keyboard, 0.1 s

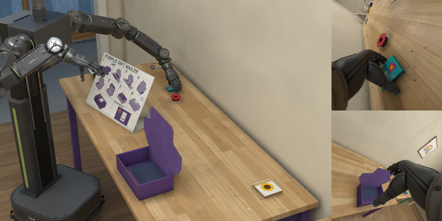R -309 921 1887, 33 94 -6, 93 -33 -13, 81, tips 12 -10 103, 18 89 104, 3 89 105, -11 90 102, -23 85 87. L 43 1328 2570, 23 97 9, -37 0 93, 81, tips 12 7 104, 17 -87 105, 3 -87 105, -10 -87 102, -24 -86 87. Base. Camera 2118, 0 50 87, 100 0 0

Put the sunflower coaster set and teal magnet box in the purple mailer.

L> x10 thumb 0 -2 -1
